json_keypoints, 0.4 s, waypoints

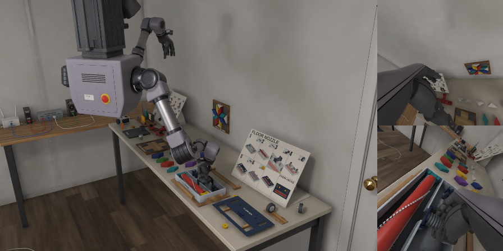R 285 -378 41, -13 -13 -98, 68 71 -18, 24, tips 14 23 124, 22 62 125, 5 63 125, -12 42 56, -28 40 51. L 643 -31 668, 0 0 -100, -100 0 0, 96, tips 15 12 123, 26 -105 124, 5 -106 125, -16 -106 122, -40 -102 103. Base. Camera -1257 -898 967, 87 34 -35, 36 -93 -2
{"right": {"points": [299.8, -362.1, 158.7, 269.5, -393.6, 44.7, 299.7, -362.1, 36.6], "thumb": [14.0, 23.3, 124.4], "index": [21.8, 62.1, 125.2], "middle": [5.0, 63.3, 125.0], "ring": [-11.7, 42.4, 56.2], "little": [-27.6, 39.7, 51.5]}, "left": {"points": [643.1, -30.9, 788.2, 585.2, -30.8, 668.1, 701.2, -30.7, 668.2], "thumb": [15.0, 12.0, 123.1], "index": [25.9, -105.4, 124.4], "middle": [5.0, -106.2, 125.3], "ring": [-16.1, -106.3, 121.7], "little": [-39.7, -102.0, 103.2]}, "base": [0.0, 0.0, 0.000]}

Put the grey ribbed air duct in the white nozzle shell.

{"right": {"points": [299.7, -362.0, 153.7, 268.8, -394.4, 39.9, 300.5, -361.3, 31.4], "thumb": [14.6, 22.6, 124.5], "index": [21.8, 63.1, 125.2], "middle": [5.0, 64.2, 125.0], "ring": [-11.5, 41.7, 56.6], "little": [-27.4, 39.8, 51.4]}, "left": {"points": [643.1, -30.7, 787.9, 585.1, -30.7, 667.9, 701.1, -30.6, 668.0]}, "base": [0.2, 0.1, 0.000]}
